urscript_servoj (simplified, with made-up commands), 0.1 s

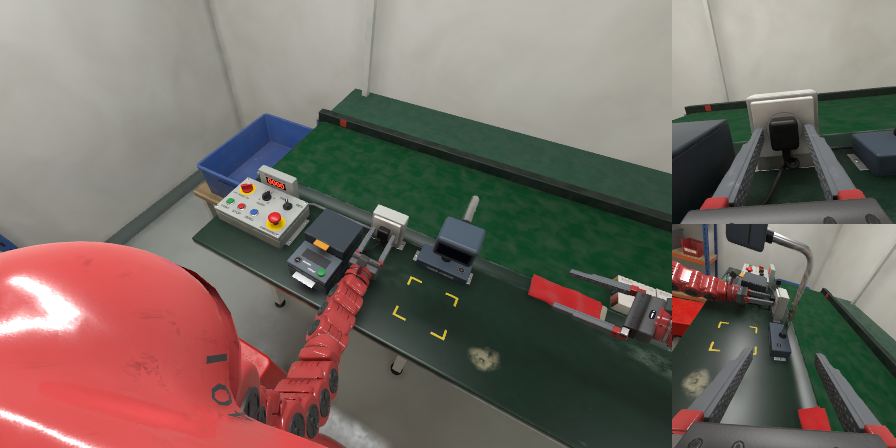R joints 38 29 -2 -6 61 -32 44, 672 -236 200, 25 89 -38, 96 -18 22, 80. L joints 27 3 -10 14 -55 10 -150, 710 200 72, 100 0 4, 0 -100 0, 52. Torso joints 690. Camera 151 37 802, 56 32 -77, 50 -87 0
right: servoj([0.6678, 0.5130, -0.0287, -0.1069, 1.0722, -0.5580, 0.7752])
right: rq_move(0)
left: servoj([0.4754, 0.0458, -0.1765, 0.2515, -0.9633, 0.1683, -2.6107])
left: rq_move(89)
set_torso([0.690])

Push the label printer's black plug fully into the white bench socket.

right: servoj([0.6694, 0.5147, -0.0296, -0.1094, 1.0724, -0.5572, 0.7707])
left: servoj([0.3906, 0.0117, -0.1374, 0.3012, -0.9846, 0.1509, -2.4908])
